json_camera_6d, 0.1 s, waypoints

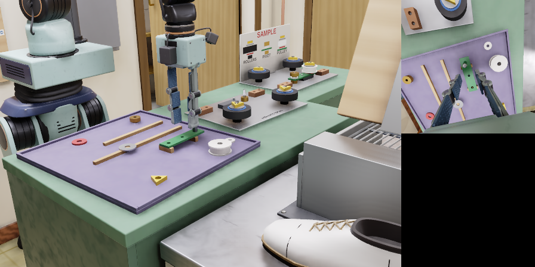R -37 -40 1063, 4 93 36, 76 21 -62, 40. Base. Camera 417, -4 -93 -36
{"arm": {"position": [-0.037, -0.040, 1.063], "rotation": [0.654, -0.292, 0.698, 0.756, 0.206, -0.622], "gripper": 0.040}, "base": [0.000, 0.000, 0.000]}

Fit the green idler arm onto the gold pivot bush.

{"arm": {"position": [-0.036, -0.036, 1.064], "rotation": [0.647, -0.294, 0.704, 0.762, 0.200, -0.616], "gripper": 0.040}, "base": [0.000, 0.000, 0.000]}
